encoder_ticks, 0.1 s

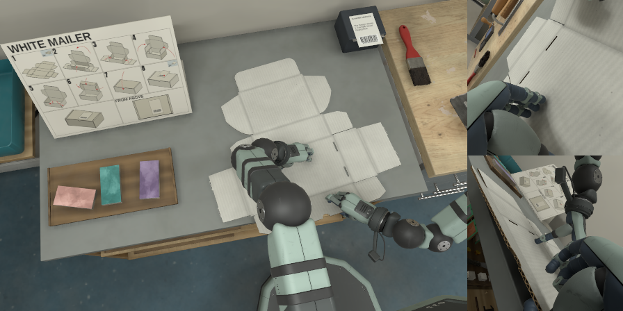R joints 64 33 39 122 -64 43 -135, 373 -28 22, 37 28 -89, 71 53 46, 22, tips 14 15 91, 14 63 91, 5 37 63, -9 34 56. L joints 96 -9 -11 62 -53 -15 -56, 522 32 12, 1 -4 -100, -3 100 -4, 81, tips 13 11 103, 18 -89 104, 4 -89 105, -11 -90 102. Torso joints 823. Base. Camera 289 283 1006, 30 -9 -95, -30 -95 -1
2780,2428,2491,3435,1315,2532,517,22,14,15,91,14,63,91,5,37,63,-9,34,56,3138,1945,1920,2755,1447,1879,1407,81,13,11,103,18,-89,104,4,-89,105,-11,-90,102,823,0,0,2048

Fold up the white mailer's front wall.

2842,2449,2493,3461,1352,2538,555,21,13,16,90,14,63,91,5,36,63,-9,34,56,3115,1946,1922,2731,1462,1867,1418,81,13,8,104,18,-89,104,1,-93,106,-11,-90,102,823,0,0,2048
